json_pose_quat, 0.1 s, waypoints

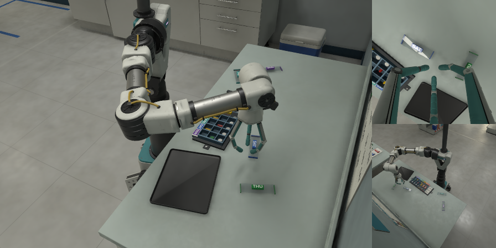R 479 -405 926, -1 0 -100, -1 -100 0, 30, tips 0 -22 199, 18 10 199, -18 11 200. Base. Camera 502 -1172 1744, -22 70 -68, 97 24 -7
{"arm": {"position": [0.479, -0.405, 0.926], "rotation": [0.000, 1.000, -0.005, -0.005], "gripper": 0.030, "thumb": [0.000, -0.022, 0.199], "index": [0.018, 0.010, 0.199], "middle": [-0.018, 0.011, 0.200]}, "base": [0.000, 0.000, 0.000]}

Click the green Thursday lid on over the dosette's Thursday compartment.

{"arm": {"position": [0.525, -0.504, 0.926], "rotation": [0.002, 0.999, 0.054, -0.001], "gripper": 0.031, "thumb": [0.000, -0.021, 0.199], "index": [0.017, 0.011, 0.199]}}
